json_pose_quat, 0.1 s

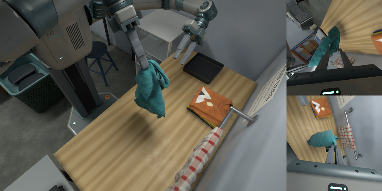R 575 46 1257, 52 -1 -85, 75 -46 47, 5. L 573 300 1104, 8 -85 -52, 51 48 -71, 41. Base. Camera 822 -233 1608, -38 43 -82, 75 67 0
{"right": {"position": [0.575, 0.046, 1.257], "rotation": [0.144, 0.823, 0.499, 0.231], "gripper": 0.005}, "left": {"position": [0.573, 0.300, 1.104], "rotation": [0.163, 0.212, 0.845, -0.463], "gripper": 0.041}, "base": [0.000, 0.000, 0.000]}

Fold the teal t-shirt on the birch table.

{"right": {"position": [0.574, 0.043, 1.254], "rotation": [0.116, 0.865, 0.428, 0.235], "gripper": 0.000}, "left": {"position": [0.571, 0.295, 1.101], "rotation": [0.190, 0.268, 0.824, -0.462], "gripper": 0.044}}
